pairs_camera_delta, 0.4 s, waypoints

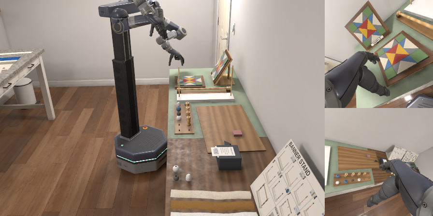R -25 -444 1899, 7 89 44, 78 23 -58, 96, tips 15 -12 123, 21 106 124, 4 106 125, -13 107 122, -28 104 102. L 114 -366 2589, 5 89 45, -100 2 6, 90, tips 15 6 124, 24 -99 125, 6 -99 126, -10 -40 66, -22 -41 58. Base. Camera 1009, -4 -89 -46

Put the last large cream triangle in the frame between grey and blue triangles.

R: position x=+0 y=+1 z=+0 rotation rx=-0.2 ry=-0.3 rz=+0.1 thumb thumb_x=+0 thumb_y=+0 thumb_z=+0 | L: position x=-23 y=-56 z=+34 rotation rx=+0.4 ry=-0.2 rz=+0.0 grip=-1 thumb thumb_x=+0 thumb_y=-1 thumb_z=+0 index index_x=+0 index_y=+0 index_z=+0 middle middle_x=+0 middle_y=+0 middle_z=+0 ring ring_x=+0 ring_y=+0 ring_z=+0 little little_x=+0 little_y=+1 little_z=+1 | base forward=+0 left=+1 turn_left=+0.0
